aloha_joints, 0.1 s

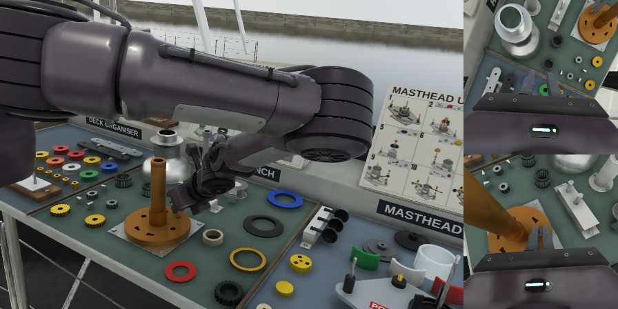R joints 80 56 -115 106 -19 4 -116, 479 -93 46, 25 65 -72, 93 -36 0, 7. L joints 113 51 -123 92 -52 25 -113, 565 215 184, 14 -39 -91, -94 -34 0, 25. Torso joints 801. Base. Camera -148 -561 501, 82 44 -37, 50 -86 8
[1.970, 0.891, -2.138, 1.611, -0.903, 0.434, -1.980, 0.22, 1.396, 0.982, -2.011, 1.859, -0.323, 0.063, -2.018, 0.07, 0.801, 0.000, 0.000, 0.000]

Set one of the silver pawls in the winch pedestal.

[1.969, 0.890, -2.139, 1.609, -0.902, 0.435, -1.980, 0.22, 1.383, 0.974, -2.013, 1.845, -0.312, 0.065, -2.024, 0.00, 0.801, 0.000, 0.000, 0.000]
